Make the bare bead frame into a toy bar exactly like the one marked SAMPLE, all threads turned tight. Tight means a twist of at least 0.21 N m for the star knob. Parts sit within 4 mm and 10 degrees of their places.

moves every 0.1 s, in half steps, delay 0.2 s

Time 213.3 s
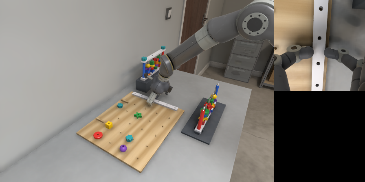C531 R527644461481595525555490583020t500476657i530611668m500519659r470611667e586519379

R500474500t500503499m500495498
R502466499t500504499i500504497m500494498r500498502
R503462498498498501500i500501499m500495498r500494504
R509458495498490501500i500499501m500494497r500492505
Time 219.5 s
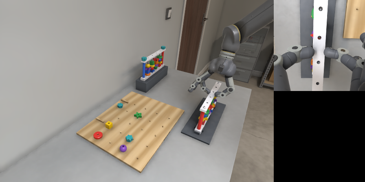C531 R592612428479596480418494557018t500478658i530594677m500519660r470595676e646481380

Rt500496500m500504500
Rt500491500i500511494m500509500r500511494
R500500500t500491500i500519489m500509500r500517491
Ri500520488r500517490
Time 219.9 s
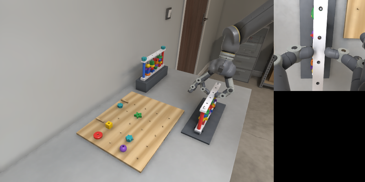C531 R592613428479596480418494557021t500476658i530594677m500521660r470595676e646481380

Ri500518488r500515490
Rt500499500i500513491r500513490
Ri500508494r500510492
hold
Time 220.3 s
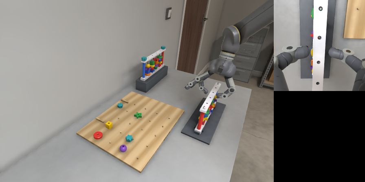C531 R592613428479596480418494557038t500468658i530616664m500530660r470614665e646481380

Rt500493507i500501499m500507506
Rt500477517m500526517
Rt500458519m500546518r500501499
Rt500450510i500502498m500549509
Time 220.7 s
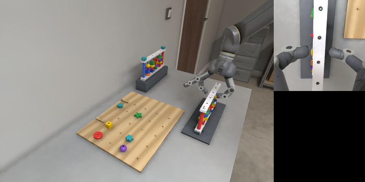C531 R592613428479596480418494557042t500466660i530624658m500532662r470623658e646481380

Rt500467503i500503497
Rt500483499m500515498
Rt500491498
hold
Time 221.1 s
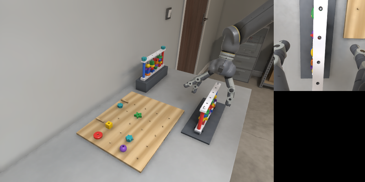C531 R592613428479596480418494557146t500416678i530622659m500586679r470624657e646481380

R500496500t500501499i500503498m500496500
R500478500t500511499m500488500
R496456501500502500500m500488500
R475446504t500509499m500489499
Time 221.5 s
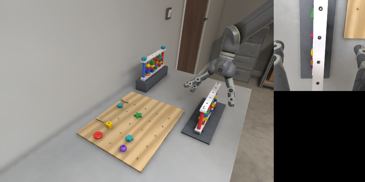C531 R592612428479596480418494557152t500409677i530623659m500589678r470624657e646481380

R451452508498506501500t500507499m500489499
R423476512497518500500t500507500m500489500
R407498517497530500500t500507500m500488500e463520518
R404508516497536500500t500507500m500487500
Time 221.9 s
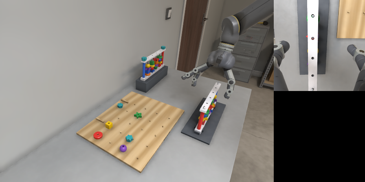C531 R586602429478596480419494559127t500422676i530624657m500573678r470624657e645478376

R408510515498536501500t500508500m500488500
R413512515500536503500t500508499m500488500
R417514514498536504500t500509499m500488500
R420512514498536504500t500509500m500488500
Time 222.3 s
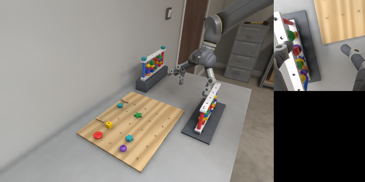C531 R565603432474595484437496577104t500430676i530625657m500557678r470624657e635482379

R420512514500538503500t500509500m500488500
R421514513500538503500t500510500m500488500
R423516512500536503500t500510500m500488500
R426516512500536503500t500510500m500488500
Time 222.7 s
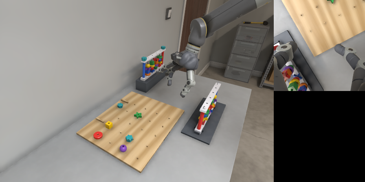C531 R547605435469595490461497592080t500440676i530625657m500543678r470624657e625487381

R424516513501536504500t500512500m500495500
R424518513501536504500t500512500m500496500
R424518513500536503500t500512500
R424520513501536502500t500512500
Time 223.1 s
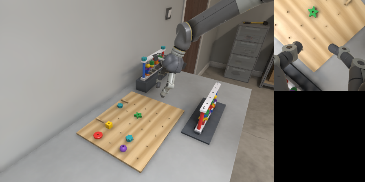C531 R530609438466594498488498599055t500452676i530625657m500530678r470624657e613493380

R423522512502536503500t500504500
R421524513501536504500t500502500i500498502m500494499r500498502
R420526514501536504500t500503500i500501500m500499500r500501500
R417530514502536503500t500505500m500501500
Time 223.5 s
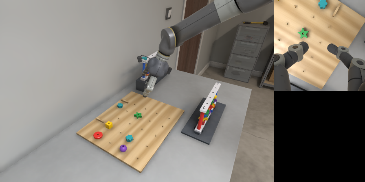C531 R512613441465594506515499599041t500464676i530625657m500528678r470624657e599501377

R416534512502536503500t500505500
R415544515502536503500t500502499i500499501m500497499r500499501
R421552516502534503500t500505499i500497503m500491498r500495504
R442554510502524503500t500502500i500501499m500501500r500499500
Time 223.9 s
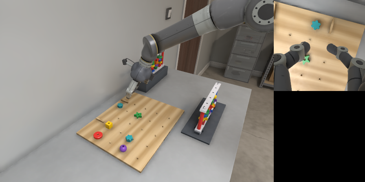C531 R494620444467593516542500591036t500468676i530625657m500527678r470625656e584515373

R466546506502512503500i500501499m500504501r500501499
R488526504
hold
hold
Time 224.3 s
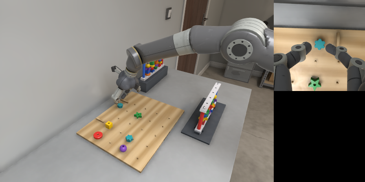C531 R481630445469593522557500582030t500471675i530623658m500524677r470622659e574534371

hold
hold
hold
hold
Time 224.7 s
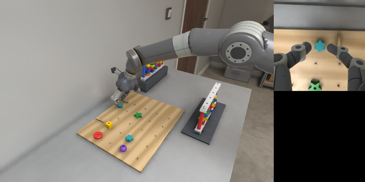C531 R480632446468592522558500582033t500470676i530624657m500527678r470625657e574535371

R501500502
hold
R501500502
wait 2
R500502500500504500500
R500504500500506500500
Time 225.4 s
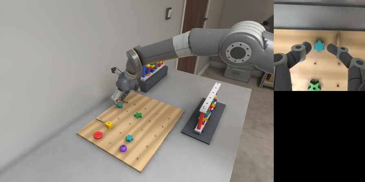C531 R481632446468592523558500582033t500470676i530624657m500527678r470625657e574535371

R500510500500504500500
R502516499500504500500
R502524499
R499528498
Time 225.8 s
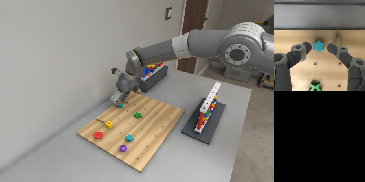C531 R481633446469592523561500580033t500470676i530624657m500527678r470625657e574536371

R500526500
R500518500t500504500m500497500
R500510500t500507500m500493500
R500504500t500503499i500498501m500496499r500498502
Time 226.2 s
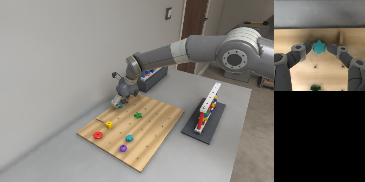C531 R481639446470592524561500579033t500470676i530624657m500527678r470625657e573539371

Rt500505499i500494505m500493498r500493506
R501504502t500505499i500493506m500494498r500493506
Ri500492506r500492506
Ri500492506r500492506
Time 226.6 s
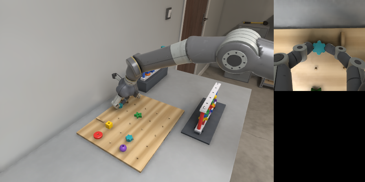C531 R481640446469592524561500579024t500474675i530621660m500522677r470621661e573540371

Ri500492506r500492506
Ri500492505r500492505
Ri500492505r500493505
hold
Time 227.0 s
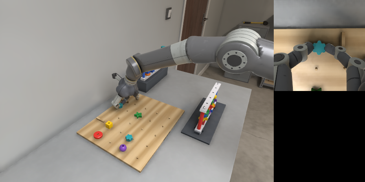C531 R481640446469592524561500579024t500475676i530611668m500522677r470611668e573540371

Ri500494503r500495503
R500500500r500499501
R500494500
R502478499
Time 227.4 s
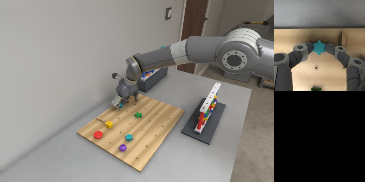C531 R481639446469592524561500579024t500475676i530603672m500522677r470607671e573540371

R510458497500498500500t500503499i500501500m500497499r500505497
R529440488500492500500i500504498m500497500r500507495
R550434479500484500500i500506497r500507495
R568436473500476500500t500502499i500506496r500506495
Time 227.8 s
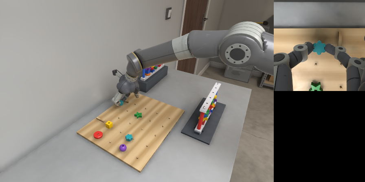C531 R482633446469592524560500580024t500475676i530602673m500522677r470609670e574535370

R579444469499472498500i500505497e569390510
R583450466499472498500t500503499m500495498e577402514
R584456465499470498500i500500501m500494498r500504497
R586462464497468500500t500504499i500497502m500493498r500504497
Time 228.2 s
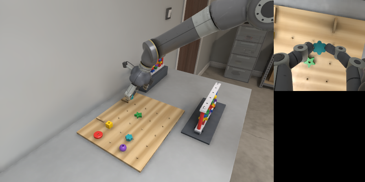C531 R498620439465592518545499590024t500475675i530609669m500523678r470611668e585510370

R589464464496466498500r500503498
R590466466498466497500i500499500r500501499
R590468466499466498500i500497501
R589472464497466500500i500496502r500499500
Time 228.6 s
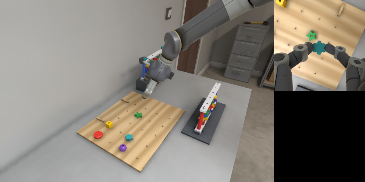C531 R517611431462592509521499598023t500475675i530606671m500522678r470612668e603493372

R590474466496466498500i500495503r500496502
R590476466496466498500i500496502r500494503
R590476463497466500500r500493504
R591478465499466498500r500493504
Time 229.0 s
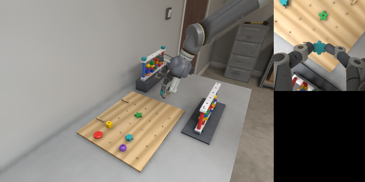C531 R537605423461592499496499600023t500475675i530602673m500522678r470609669e621482372

R591480465499468498500
R590486463497470500500
R593488463496470498500
R591494465496472498500
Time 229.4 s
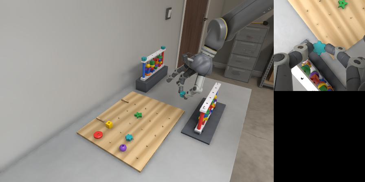C531 R557600414462592490471498596023t500475675i530600674m500522678r470601673e636475368

R585502467497474500500
R566512474499482498500
R543520484
R519516492
